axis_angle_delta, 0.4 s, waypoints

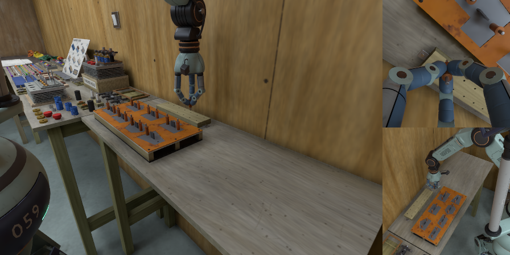R 355 387 70, 1 1 -100, -77 64 0, 4, tips 0 -8 146, 8 5 145, -10 6 146. Base. Camera 343 -292 289, 2 91 -42, 100 -3 -2

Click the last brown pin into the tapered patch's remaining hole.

position: -4.7 -7.5 1.8; rotation: -0.69 0.73 0.00 0.3; gripper: 2.2; thumb: 0.0 2.3 -1.5; index: -2.8 -1.5 -2.3; middle: 3.1 -1.7 -2.5
